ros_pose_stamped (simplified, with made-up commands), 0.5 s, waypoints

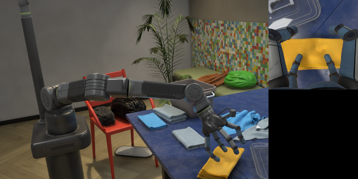R 613 -512 838, 36 -43 -83, -92 -1 -39, 99, tips 0 -58 147, 58 0 147, 0 58 147, -57 0 147. Camera 44 -1432 1400, 23 93 -27, 96 -26 -10
pose: {position: {x: 0.6133, y: -0.5121, z: 0.8384}, orientation: {x: 0.647, y: -0.705, z: 0.291, w: 0.013}}
gripper: {position: 0.0994}
thumb: {thumb_x: 0.0000, thumb_y: -0.0579, thumb_z: 0.1467}
index: {index_x: 0.0575, index_y: 0.0002, index_z: 0.1468}
middle: {middle_x: 0.0001, middle_y: 0.0576, middle_z: 0.1466}
ring: {ring_x: -0.0573, ring_y: 0.0003, ring_z: 0.1468}

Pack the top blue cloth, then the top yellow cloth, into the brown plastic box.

pose: {position: {x: 0.6139, y: -0.5119, z: 0.8193}, orientation: {x: 0.646, y: -0.705, z: 0.292, w: 0.012}}
gripper: {position: 0.1000}
thumb: {thumb_x: 0.0000, thumb_y: -0.0581, thumb_z: 0.1467}
index: {index_x: 0.0579, index_y: 0.0002, index_z: 0.1468}
middle: {middle_x: 0.0001, middle_y: 0.0580, middle_z: 0.1466}
ring: {ring_x: -0.0577, ring_y: 0.0003, ring_z: 0.1468}
